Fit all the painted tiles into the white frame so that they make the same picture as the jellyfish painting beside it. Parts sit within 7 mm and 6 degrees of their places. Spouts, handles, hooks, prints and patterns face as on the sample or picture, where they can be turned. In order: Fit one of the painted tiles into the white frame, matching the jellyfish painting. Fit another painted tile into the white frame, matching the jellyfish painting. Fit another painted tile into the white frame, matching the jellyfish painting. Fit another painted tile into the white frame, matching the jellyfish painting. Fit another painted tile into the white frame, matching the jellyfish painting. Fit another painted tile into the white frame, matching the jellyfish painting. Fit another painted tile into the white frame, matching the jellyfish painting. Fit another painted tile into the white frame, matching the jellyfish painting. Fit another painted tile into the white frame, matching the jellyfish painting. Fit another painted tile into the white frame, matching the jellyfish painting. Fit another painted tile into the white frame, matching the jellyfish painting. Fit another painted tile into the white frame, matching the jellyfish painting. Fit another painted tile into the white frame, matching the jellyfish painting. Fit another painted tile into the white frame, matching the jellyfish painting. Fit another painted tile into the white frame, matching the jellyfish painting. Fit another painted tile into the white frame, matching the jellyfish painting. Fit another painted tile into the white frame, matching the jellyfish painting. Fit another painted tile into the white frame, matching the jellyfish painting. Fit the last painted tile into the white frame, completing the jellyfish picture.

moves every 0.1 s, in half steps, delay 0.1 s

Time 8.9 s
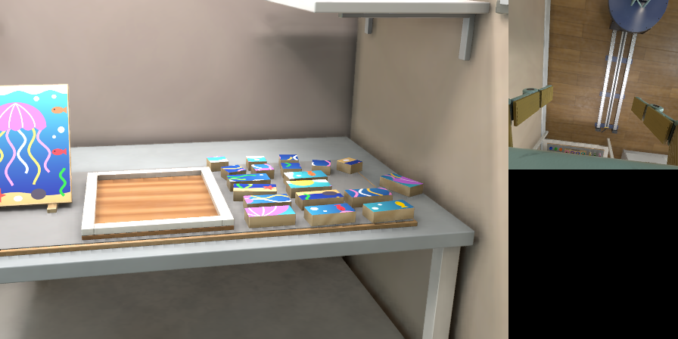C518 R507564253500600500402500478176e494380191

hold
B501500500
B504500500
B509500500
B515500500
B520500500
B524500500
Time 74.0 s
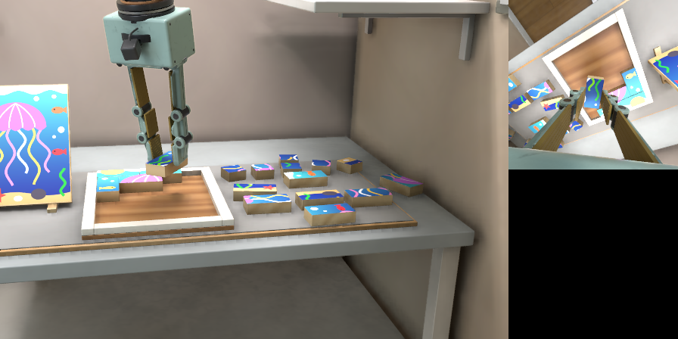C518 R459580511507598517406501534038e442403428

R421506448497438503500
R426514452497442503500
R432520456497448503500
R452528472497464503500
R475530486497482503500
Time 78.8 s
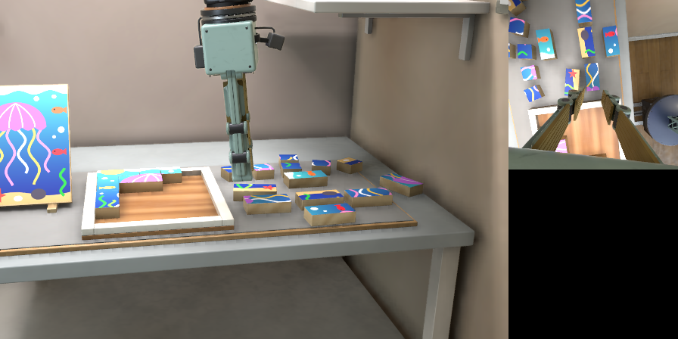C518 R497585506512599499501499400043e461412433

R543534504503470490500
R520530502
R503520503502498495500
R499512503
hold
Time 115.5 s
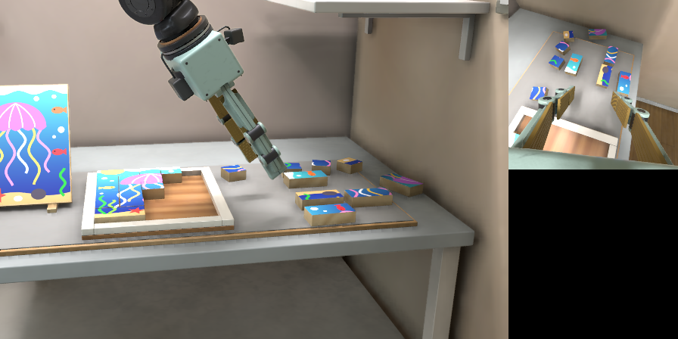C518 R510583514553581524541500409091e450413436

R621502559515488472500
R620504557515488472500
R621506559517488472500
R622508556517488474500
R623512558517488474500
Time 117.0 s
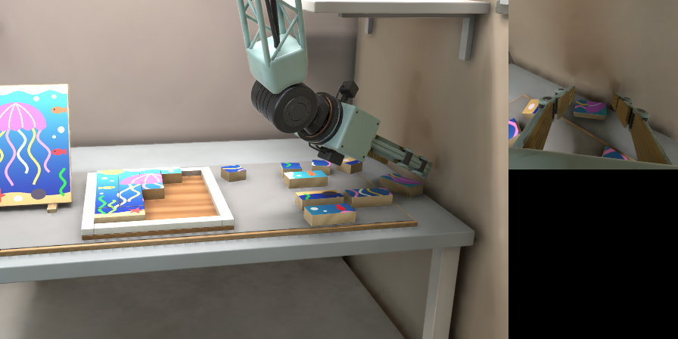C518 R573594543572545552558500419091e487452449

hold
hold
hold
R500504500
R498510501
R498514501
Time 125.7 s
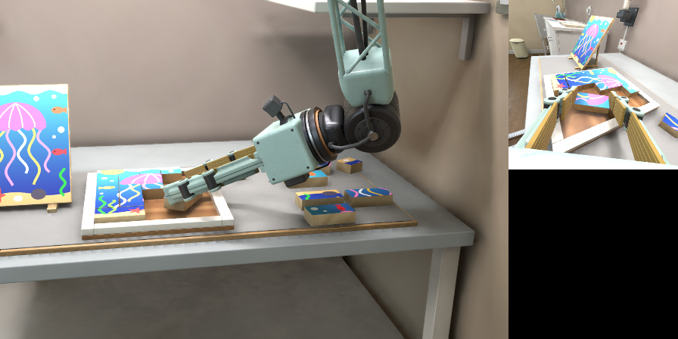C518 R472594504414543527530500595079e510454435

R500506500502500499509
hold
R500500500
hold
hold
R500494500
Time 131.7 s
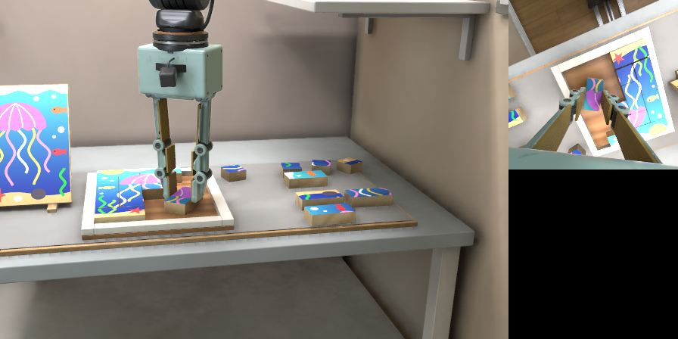C518 R470594505500600501405500530038e452414437

R494446517498488501500
R486444545498466501500
R479458569500446500500
R475484582500438500500
R475504577502444499500
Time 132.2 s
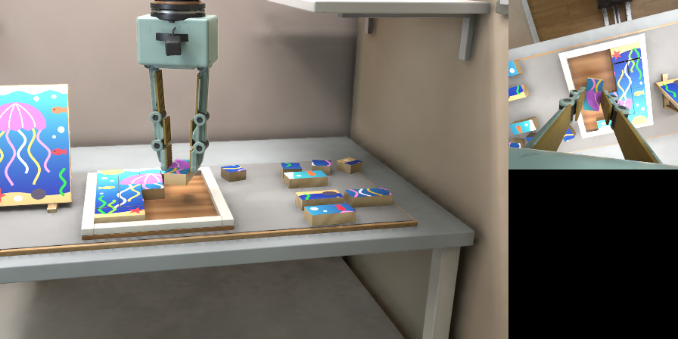C518 R467583513500600500400500508038e449411435

R483524552503462501500
R491532525504480500500
R497526508
R498514501
R499504498
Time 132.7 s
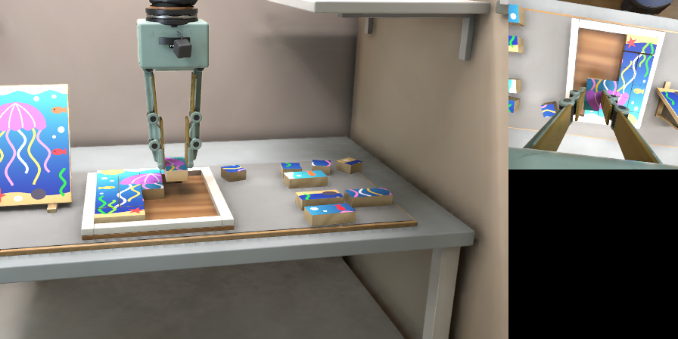C518 R464587524500600500402500479038e447419442

hold
hold
R501502502
R500506500
R500510500
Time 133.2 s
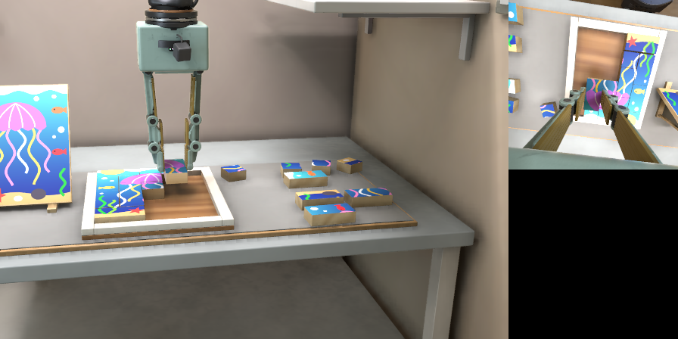C518 R464588524500600501402500479038e447419442

R500510500
R500512500
R498512501
R496512502
R497510503
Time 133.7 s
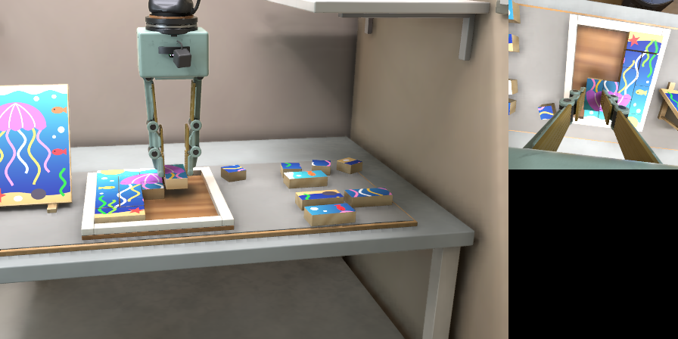C518 R463590524500600501402500479038e447421443

R497510503
R496510502
R497508499500500500510
R499506498500500500505
hold
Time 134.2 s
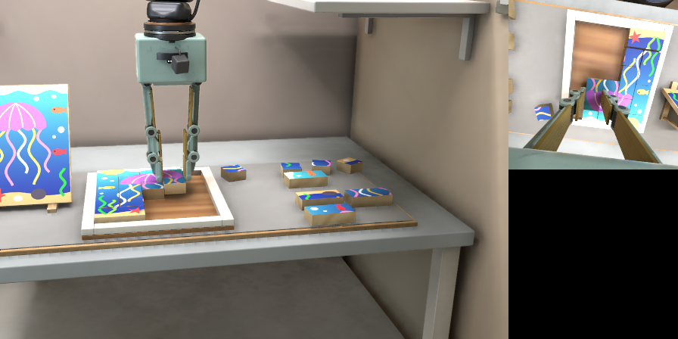C518 R463593524500600501402500479038e447422445

hold
hold
hold
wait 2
R501494502
R503486501498498501507
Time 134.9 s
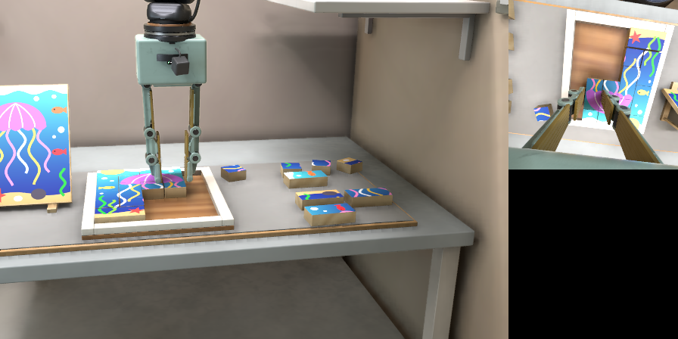C518 R463593524500600501402500479044e447422445

R517474500496492500500
R539468499490482497500
R569466500484466493500
R592472499479454491500
R610480498476446488500
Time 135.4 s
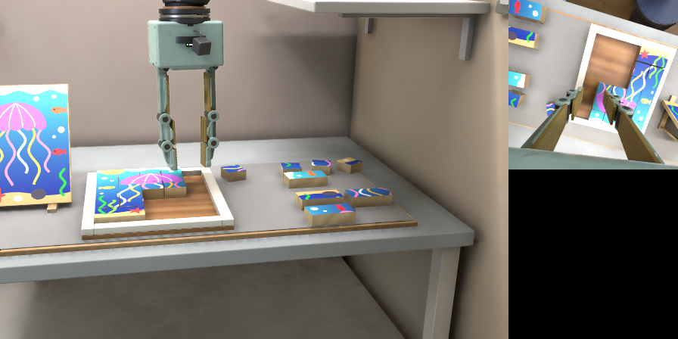C518 R472586524503600493408500462050e449422444

R613484497474444485500
R613488497476442479500
R614492494479442476500
R614494493482442473500
R612498493483442470500
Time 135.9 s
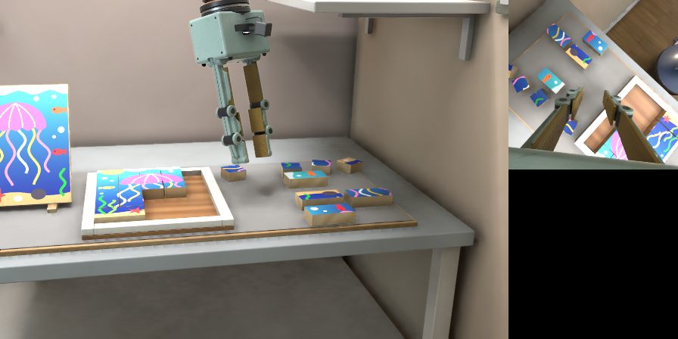C518 R501582523522595480437499422050e457431448

R611498491487442469500
R611500491491442467500
R610504490493444468500
R604506490496444469500
R595510489498450473500
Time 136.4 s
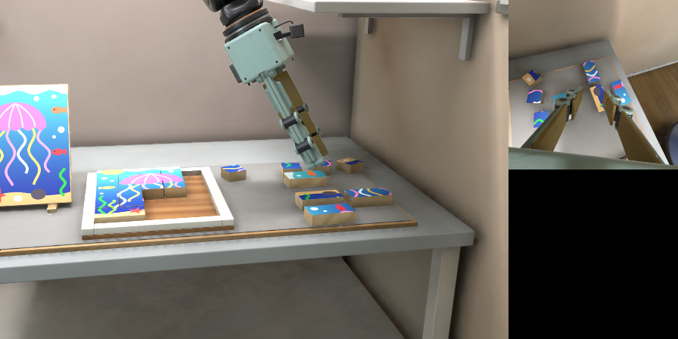C518 R530583521552585490482499402050e460431447

R582512490500454474500
R572518492502460478500
R563524491503466481500
R547526494505474485500
R526532496503484490500
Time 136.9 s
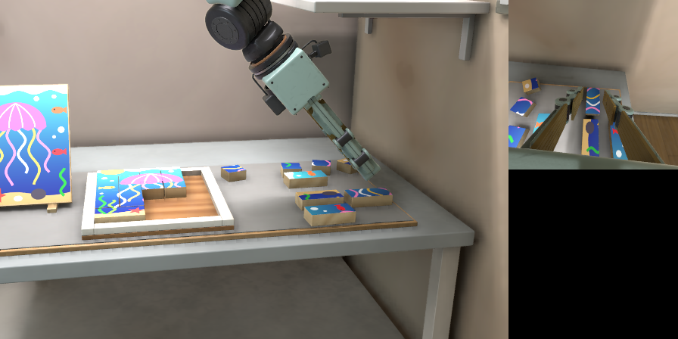C518 R550587518566574511517500401050e468429443

R510528498
R502518499
R502508499
hold
R500502500
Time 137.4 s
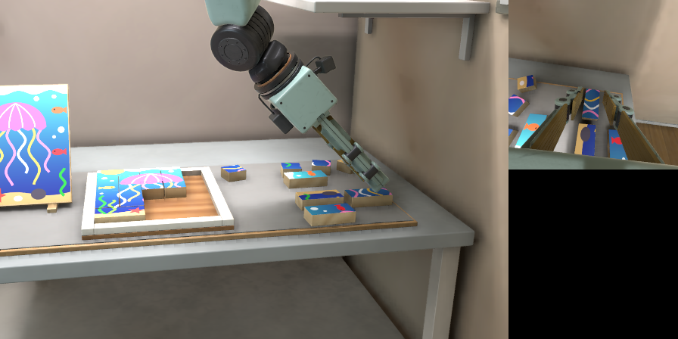C518 R552592518568572515522500402050e471432444

hold
hold
R500502500500498500500
R500504500
R500508500
R498510501
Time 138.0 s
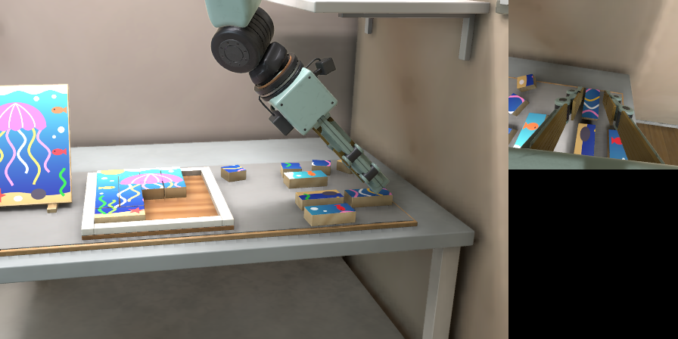C518 R552592518568572515522500403050e471433444

R498510501
R500510500
R500510500
R500510500
R500506500
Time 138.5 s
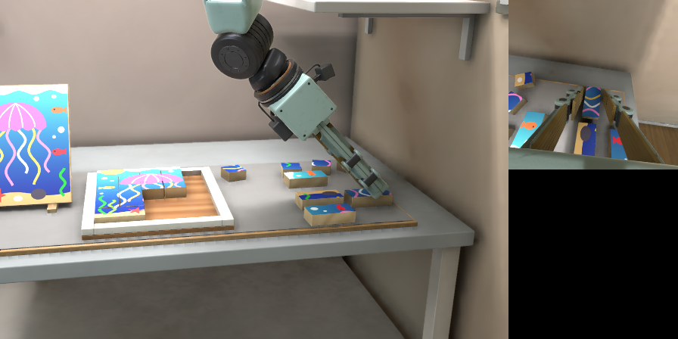C518 R552595518568572515522500403050e471434446

R500504500
hold
R499500498500500500482
hold
R500500500
hold
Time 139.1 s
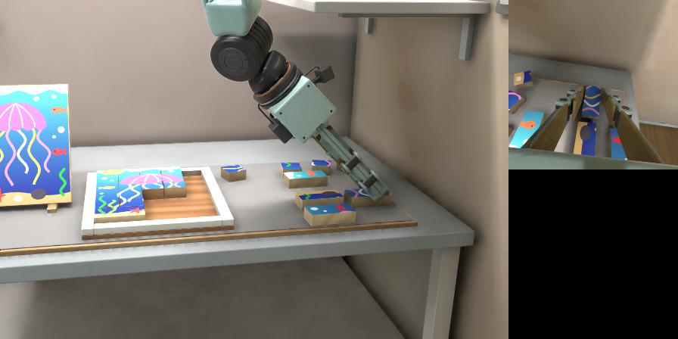C518 R552596518568572515522500403043e471435446

hold
hold
hold
R500502500500500500490
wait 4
R500496500
R500486500
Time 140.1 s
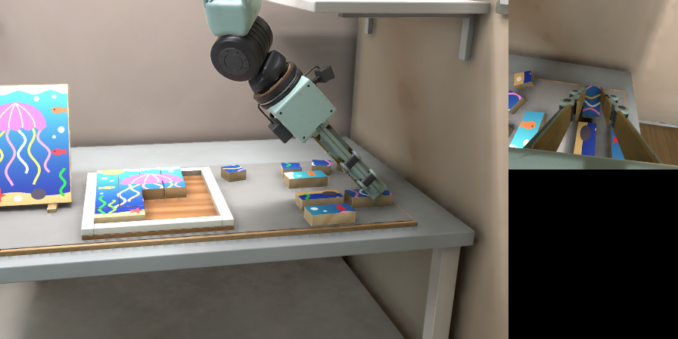C518 R552596518568572515522500403038e471435446

R500470500
R496458500
R477454496
R450454494
R415464492
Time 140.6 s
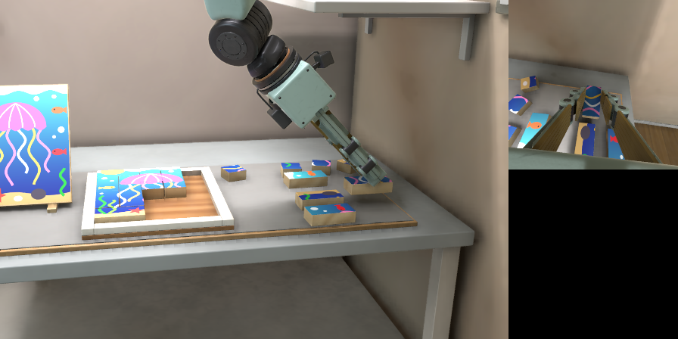C518 R550588517568572516523500403038e469429443

R390472489
R375480486
R375484484
R375490484
R375492486
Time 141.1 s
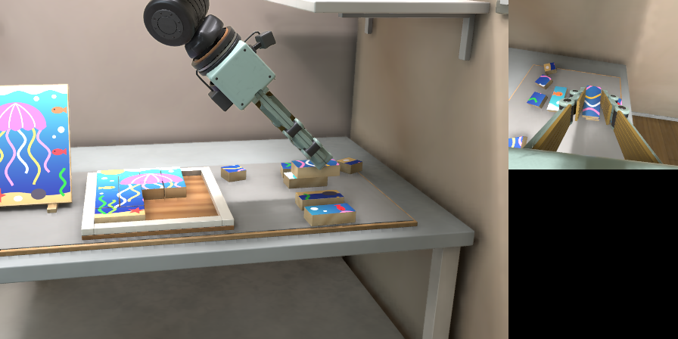C518 R523581515568571517523501403038e451419441

R373494485
R373498485
R374500487
R374502487499504503500
R375506486
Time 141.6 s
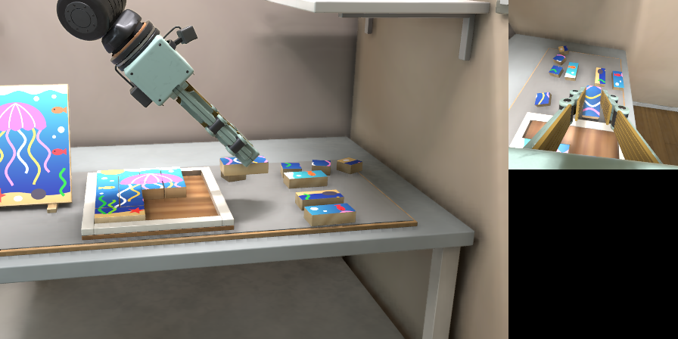C518 R491579511568571516523500403038e429415441

R380512486
R398520488
R421524491
R452528494
R478526498
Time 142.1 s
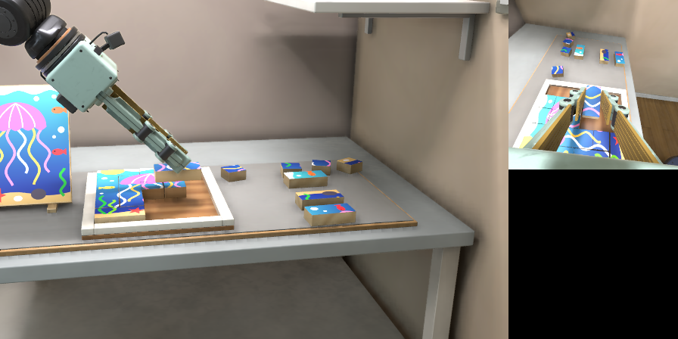C518 R463582508568571516522501402038e410416442

R496520500
R500512500
hold
hold
hold
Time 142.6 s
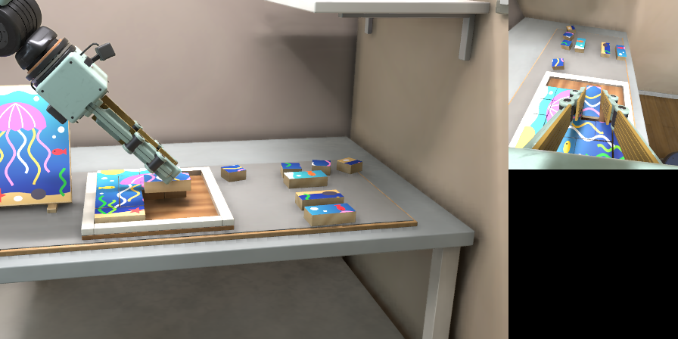C518 R460586508568572515521500402038e408419444

hold
R500504500
R500510500
R500512500499500498500
R498512501
R496510502
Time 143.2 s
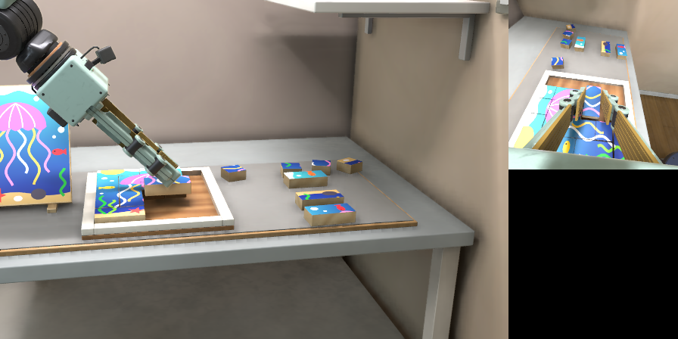C518 R461588507568572515521500402038e408420445

R497512503
R497510503
R495510504
R495510504
R498510501500500500510
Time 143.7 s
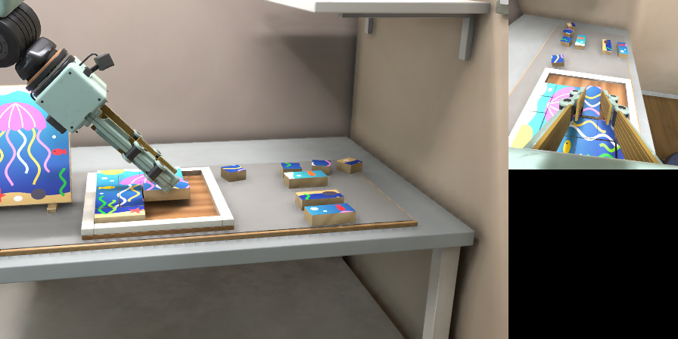C518 R460591508568572515521500402038e407423447

R500506500500500500505
R500502500
hold
hold
hold
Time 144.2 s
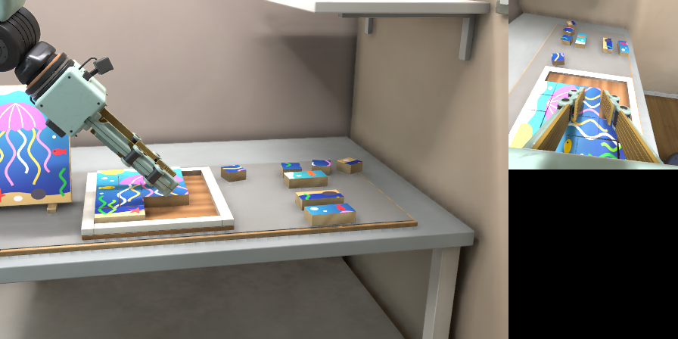C518 R459592508568572515521500402043e407424448

R500494500
R503486501500500500507
R515474511501502502500
R537466526501504502500
R567466548499508503500
R592472566498512501500
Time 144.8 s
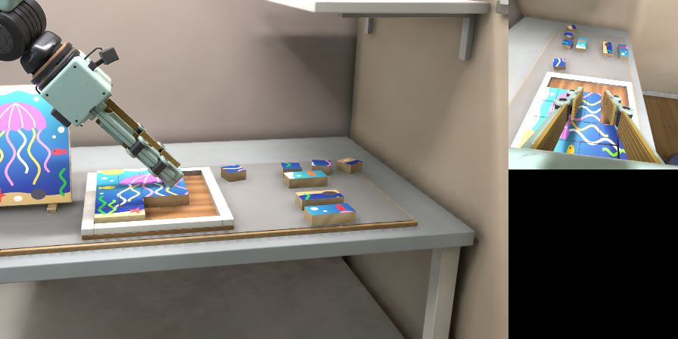C518 R463587511568572514520500402050e410421446

R606482575500514500500
R609486576502512499500
R607490577502512499500
R607494577502512499500
R607498577504510498500
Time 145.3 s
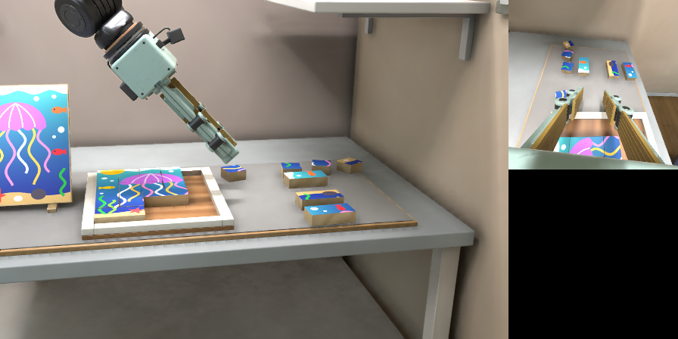C518 R488582529568574504508498400050e427429451

R606500574506510498500
R603504572506510498500
R600508571506510498500
R597510568505508496500
R592514566505508496500
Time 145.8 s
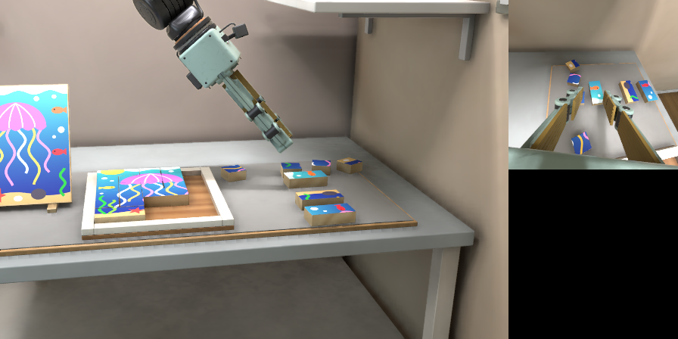C518 R515583548566575495495498400050e444447460

R582522559503506497500
R572530550503506497500
R546534533
R522532517
R507520506
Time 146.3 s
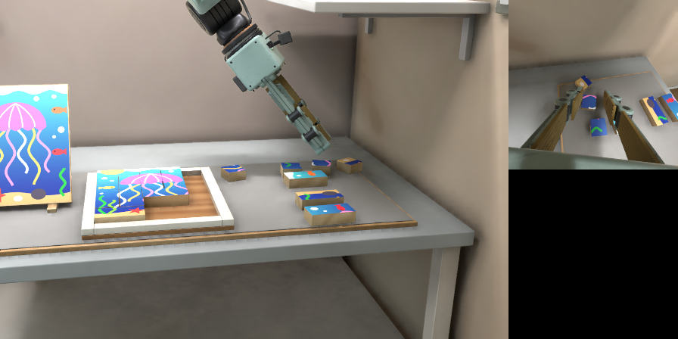C518 R534589561564576490487498401050e456471467

R501514502
hold
hold
hold
hold
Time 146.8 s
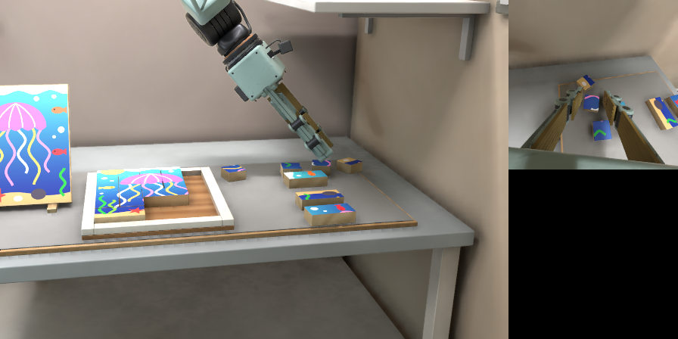C518 R535591562566574492488500401050e456472468

R500504500
R500508500
R500512500
R498512501
R498510501502500499500
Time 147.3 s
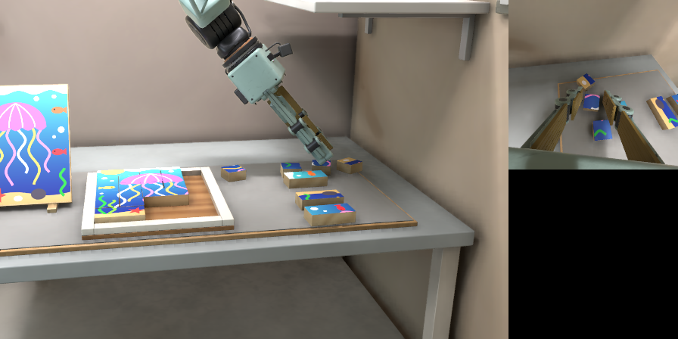C518 R535594562566575492489500401050e456473468

R500510500
R500510500
R500512500
R500508500
hold
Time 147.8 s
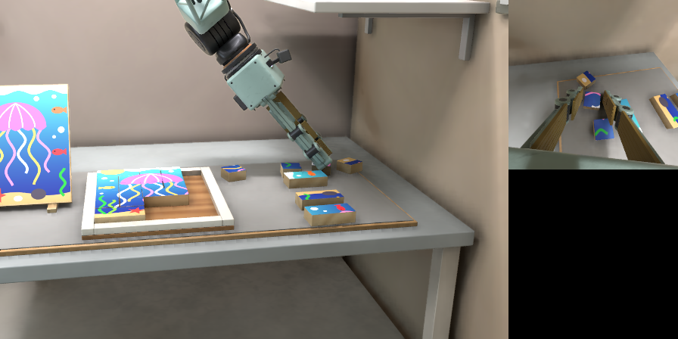C518 R534596562566574493488500401050e455474468

hold
R500500500500500500482
hold
R500502500
hold
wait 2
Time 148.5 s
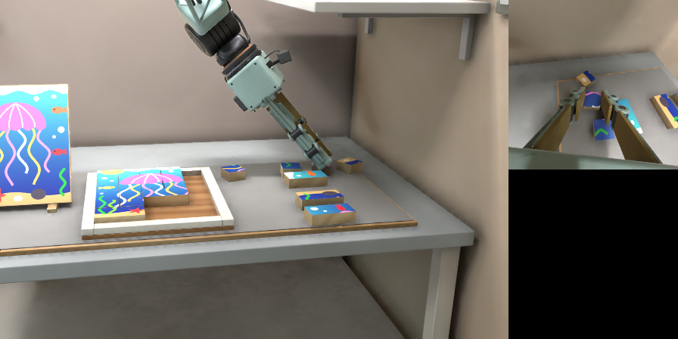C518 R534596562567574493489500401038e456475469

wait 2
R500494500500500500490
R500484500
R500466500
R497454497500504500500
R475454480498516501500
R452462461498530501500
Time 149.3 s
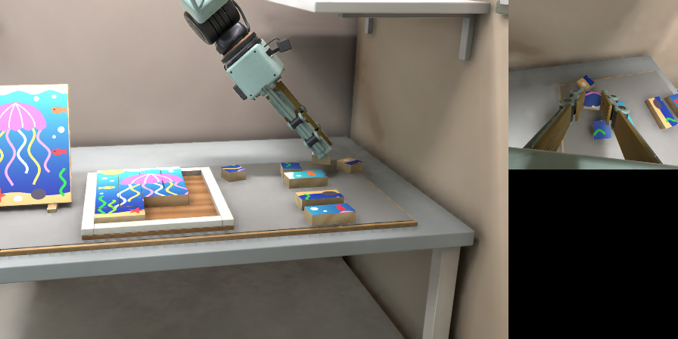C518 R534589561566574492487501401038e455471467

R427472443497544499500
R413482430497554499500
R404492423496560500500
R405498422494560502500
R414508427494556502500
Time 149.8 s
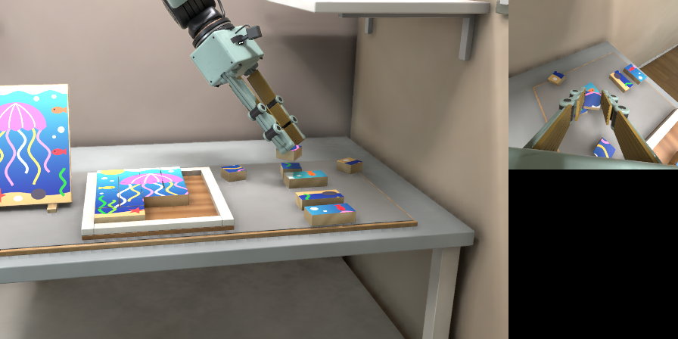C518 R514584546558575468449503414038e447468468

R429516438494548502500
R453524459494534502500
R476526479496520502500
R493524492
R498514496
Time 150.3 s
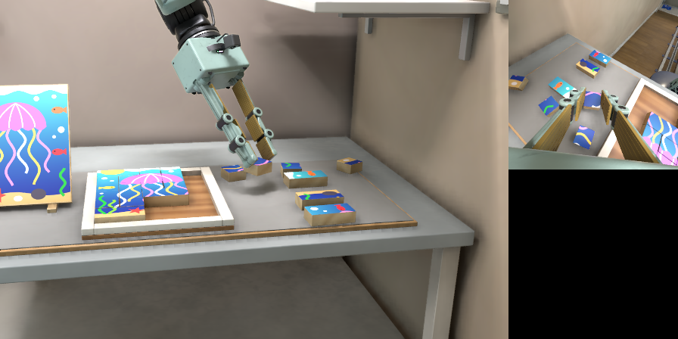C518 R501589534546574451426501433038e446475471

R500506500
R500502500501500502500
hold
hold
R500504500
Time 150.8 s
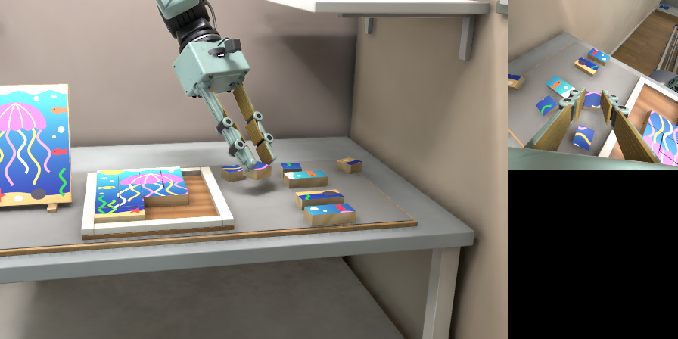C518 R501589534545574451426500433038e446476471

R500508500
R500516500
R498522501
R498526501
R500526500
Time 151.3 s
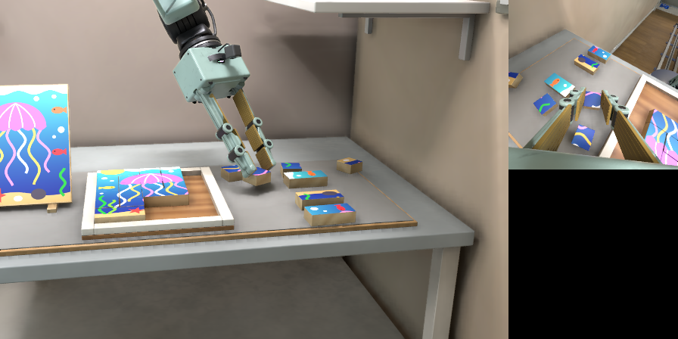C518 R501593534545574450426500433038e446478471

R500518500
R500512500500500500510
R500504500501500502508
hold
hold
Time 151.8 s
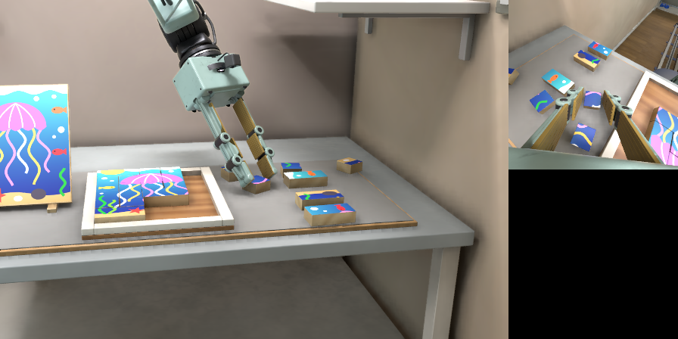C518 R501597534545574450426500433047e446481472

hold
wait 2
R500494500
R500488500500500500505
R499480498507500506500
R501478497514500514500
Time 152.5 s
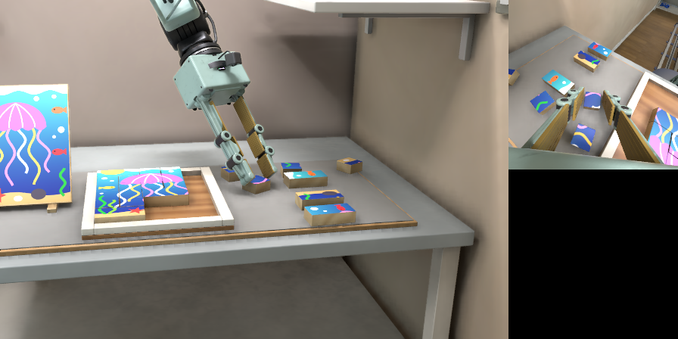C518 R501595534544575451426500433046e446480472

R506476493527502524500
R506484493534502531500
R505486491534502529500
R503494497528502525500
R501502497518502517500
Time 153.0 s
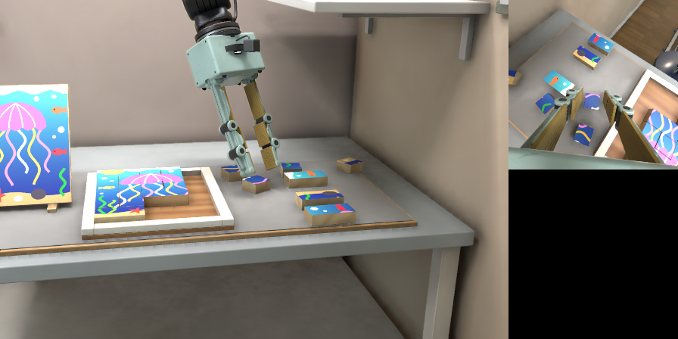C518 R502591533530590468426501433051e454454462

R502504499508502510500
R498504501
hold
hold
hold
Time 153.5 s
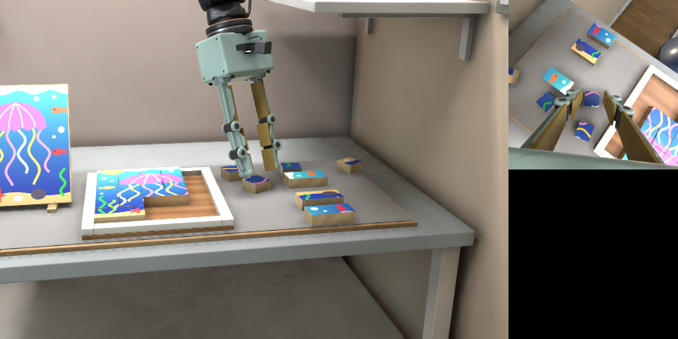C518 R502592533523594475425500434051e458448458

hold
R500504500
R500510500
R500514500
R500512500
R500510500
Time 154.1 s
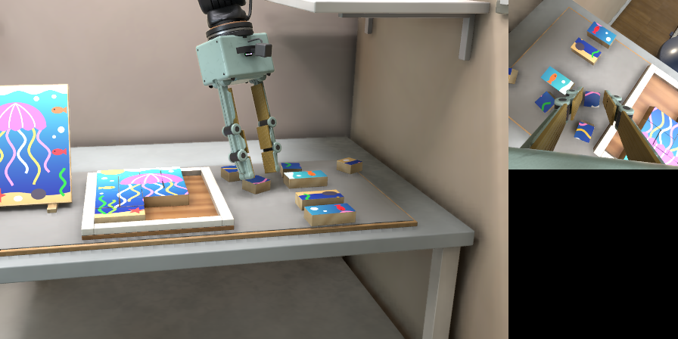C518 R502593533523594474425500434051e458449458

R500510500
R500508500
hold
R501500502500500500481
hold
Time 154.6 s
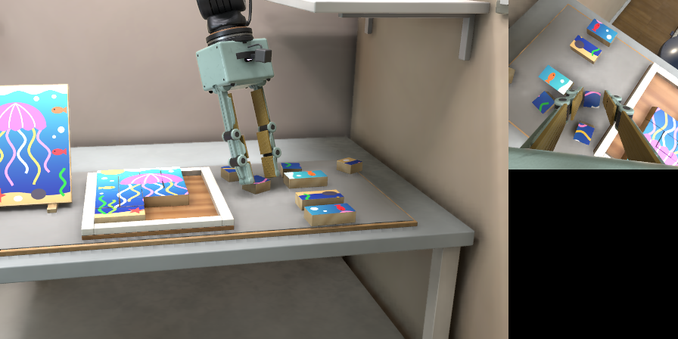C518 R502595532523594474425500434051e458451459

R500502500
hold
hold
hold
R500494500
R500484500500500500490
